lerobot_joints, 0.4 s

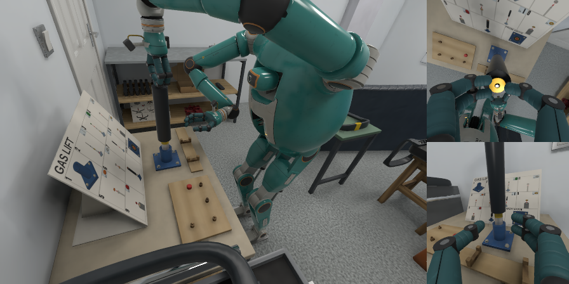R joints 73 38 -119 125 -52 -103 -154, 403 -52 128, 94 35 2, 35 -94 -1, 45, tips 0 -31 145, 12 31 147, -12 31 147. L joints 125 33 -89 69 -65 88 -14, 523 -9 327, 0 -1 -100, 27 -96 1, 18, tips 0 19 129, 12 -17 130, -12 -16 131. Torso joints 456. Base. Camera 583 610 559, -32 -74 -60, -94 34 7
{"right_j1.pos": 73.3, "right_j2.pos": 38.2, "right_j3.pos": -118.9, "right_j4.pos": 124.9, "right_j5.pos": -51.9, "right_j6.pos": -102.8, "right_j7.pos": -153.7, "right_grip.pos": 36, "right_thumb_x.pos": 0.0, "right_thumb_y.pos": -31.4, "right_thumb_z.pos": 144.9, "right_index_x.pos": 11.5, "right_index_y.pos": 30.9, "right_index_z.pos": 146.7, "right_middle_x.pos": -11.5, "right_middle_y.pos": 30.8, "right_middle_z.pos": 146.8, "left_j1.pos": 125.2, "left_j2.pos": 33.4, "left_j3.pos": -89.3, "left_j4.pos": 69.2, "left_j5.pos": -64.7, "left_j6.pos": 88.2, "left_j7.pos": -14.2, "left_grip.pos": 14, "left_thumb_x.pos": 0.0, "left_thumb_y.pos": 18.7, "left_thumb_z.pos": 129.5, "left_index_x.pos": 11.5, "left_index_y.pos": -16.9, "left_index_z.pos": 130.3, "left_middle_x.pos": -11.5, "left_middle_y.pos": -16.2, "left_middle_z.pos": 130.5, "t1.pos": 455.8, "forward.pos": 0.0, "left.pos": 0.0, "turn_left.pos": 0.0}

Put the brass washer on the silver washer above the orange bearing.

{"right_j1.pos": 73.3, "right_j2.pos": 38.2, "right_j3.pos": -118.9, "right_j4.pos": 124.8, "right_j5.pos": -51.9, "right_j6.pos": -102.8, "right_j7.pos": -153.7, "right_grip.pos": 36, "right_thumb_x.pos": 0.0, "right_thumb_y.pos": -31.6, "right_thumb_z.pos": 144.9, "right_index_x.pos": 11.5, "right_index_y.pos": 31.0, "right_index_z.pos": 146.6, "right_middle_x.pos": -11.5, "right_middle_y.pos": 30.9, "right_middle_z.pos": 146.7, "left_j1.pos": 124.9, "left_j2.pos": 33.3, "left_j3.pos": -89.4, "left_j4.pos": 69.4, "left_j5.pos": -64.9, "left_j6.pos": 87.9, "left_j7.pos": -14.1, "left_grip.pos": 2, "left_thumb_x.pos": 0.0, "left_thumb_y.pos": 15.0, "left_thumb_z.pos": 127.7, "left_index_x.pos": 11.5, "left_index_y.pos": -15.0, "left_index_z.pos": 129.6, "left_middle_x.pos": -11.5, "left_middle_y.pos": -13.3, "left_middle_z.pos": 130.1, "t1.pos": 455.7, "forward.pos": 0.0, "left.pos": 0.0, "turn_left.pos": 0.0}
